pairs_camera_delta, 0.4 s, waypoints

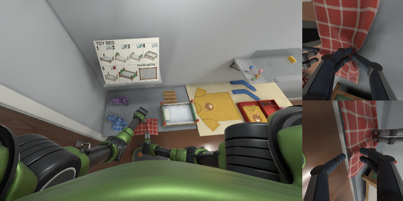R -34 321 1007, -5 -38 92, -4 -92 -38, 34, tips 0 -26 145, 12 25 146, -12 25 146. L -71 195 1059, 2 68 73, -6 -73 68, 0, tips 0 4 146, 12 -8 147, -12 -9 147. Base. Camera 1063, 0 -47 -88

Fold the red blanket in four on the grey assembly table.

R: position x=+10 y=+0 z=-9 rotation rx=-2.7 ry=+0.0 rz=+0.0 grip=+3 thumb thumb_x=+0 thumb_y=-2 thumb_z=+0 index index_x=+0 index_y=+1 index_z=+0 middle middle_x=+0 middle_y=+1 middle_z=+0 | L: position x=+2 y=-6 z=-4 rotation rx=+0.4 ry=+0.0 rz=+0.0 grip=+1 thumb thumb_x=+0 thumb_y=-19 thumb_z=-10 index index_x=+0 index_y=+16 index_z=-7 middle middle_x=+0 middle_y=+14 middle_z=-6 | base forward=+0 left=+0 turn_left=+0.0
